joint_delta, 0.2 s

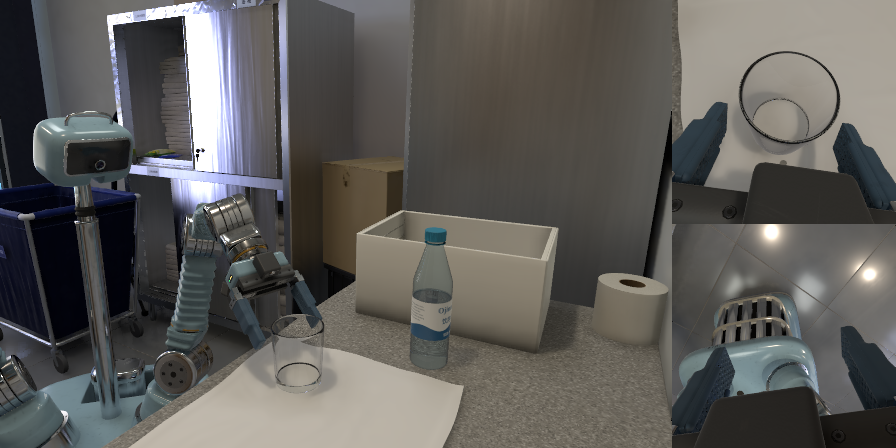R joints -22 10 2 69 -20 109 19, 425 -203 925, 0 0 -100, 0 -100 0, 94. L joints 66 -10 60 79 -27 56 18, 522 400 991, 69 33 -64, 42 -91 -2, 94. Torso joints 249. Camera 1181 305 1322, -94 25 -24, 25 97 0

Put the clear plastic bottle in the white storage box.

R500500500501500499500500 L474468459491516491499501
